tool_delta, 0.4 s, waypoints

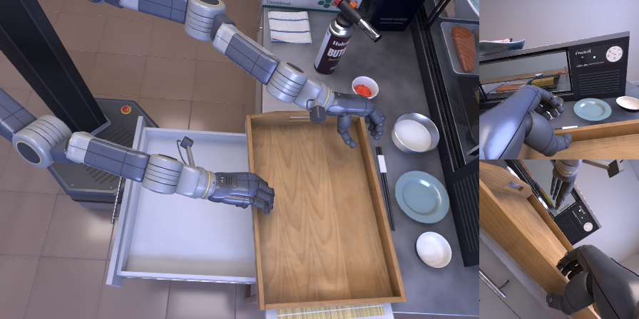R 80 749 232, 45 87 -21, 89 -42 16, 38, tips 15 20 125, 21 73 125, 4 73 126, -12 74 122, -27 76 109. L 330 669 363, 48 77 -42, -88 39 -28, 38, tips 15 -20 124, 21 -73 125, 4 -73 125, -12 -74 122, -28 -76 109. Camera 1637, 6 91 41, 100 -6 0

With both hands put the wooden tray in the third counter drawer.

R501455480512500500499t500500500i499500500m500499499r500498499l500500500 L500500500500500500501t500500500i500500500m500500500r500500500
